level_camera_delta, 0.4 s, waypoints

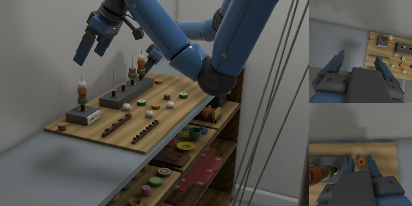R -31 596 1911, -55 82 15, 26 0 97, 41. L -169 343 1241, -46 87 21, 42 0 91, 94. Base. Camera 651, 1 36 93, 100 -2 0

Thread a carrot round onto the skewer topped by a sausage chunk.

R499522501500500500492 L500500500
